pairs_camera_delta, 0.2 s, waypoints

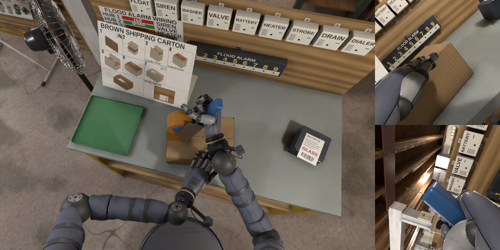R 13 -82 700, -79 -57 -25, 47 -80 37, 12, tips 15 8 124, 19 32 80, 6 39 65, -9 33 62, -15 23 84. L 64 196 932, 20 2 98, -45 89 7, 30, tips 56 -104 74, 27 -144 97, 4 -154 102, -18 -144 99, -40 -123 85. Base. Camera 992, -1 -37 -93

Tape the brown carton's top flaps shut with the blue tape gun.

R: position x=+9 y=+1 z=+4 rotation rx=+0.3 ry=-2.1 rz=+1.4 grip=+1 thumb thumb_x=+0 thumb_y=+0 thumb_z=+0 index index_x=+0 index_y=+0 index_z=-1 middle middle_x=-1 middle_y=+3 middle_z=-1 ring ring_x=-1 ring_y=+4 ring_z=-1 little little_x=+2 little_y=+0 little_z=+0 | L: position x=+0 y=+4 z=+8 rotation rx=-0.6 ry=+0.0 rz=+0.0 grip=-1 thumb thumb_x=+0 thumb_y=+0 thumb_z=+0 index index_x=+0 index_y=+1 index_z=+0 middle middle_x=+0 middle_y=+1 middle_z=+1 ring ring_x=+1 ring_y=-1 ring_z=-2 little little_x=+0 little_y=+0 little_z=+0 | base forward=+0 left=+0 turn_left=+0.0
